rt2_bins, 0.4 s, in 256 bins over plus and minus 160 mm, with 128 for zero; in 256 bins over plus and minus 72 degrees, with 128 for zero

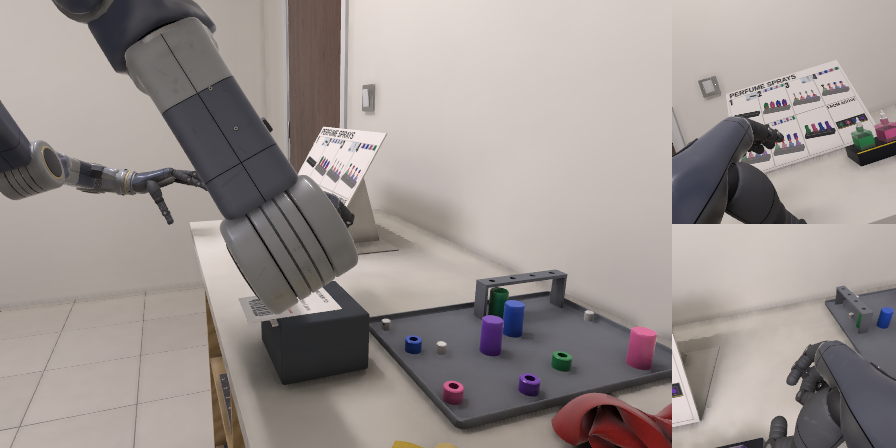R 448 -240 943, 65 22 -73, 32 -95 -1, 22, tips 16 21 106, 17 73 108, 6 44 74, -10 40 66, -21 40 59. L 604 199 929, 16 -73 -66, -57 48 -66, 96, tips 15 12 123, 21 -106 124, 4 -106 125, -13 -107 122, -28 -104 102. Base. Camera -263 -584 1149, 89 39 -24, 41 -91 1

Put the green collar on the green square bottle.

0 101 43 131 121 148 101 153 128 122 135 127 135 138 128 128 128 128 128 128 128 128 128 128 128 128 128 128 128 0 128 128 128 128 128 128 128 128 128 128 128 128 128 128 128 128 128 128
